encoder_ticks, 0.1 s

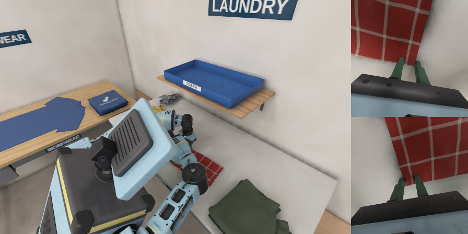R joints 127 -9 -97 74 -89 84 71, 489 125 14, 10 -3 -99, 21 -98 5, 28. L joints 124 23 -94 66 97 -86 -126, 634 159 14, -4 -6 -100, -21 98 -5, 29. Torso joints 318. Base. Camera 123 -463 860, 46 66 -59, 80 -60 -6
3497,1942,940,2892,1031,3009,2858,28,3461,2313,974,2797,3149,1067,616,29,318,0,0,2048

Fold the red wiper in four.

3495,1945,937,2896,1027,3006,2860,23,3456,2311,975,2797,3149,1074,617,22,318,0,0,2048
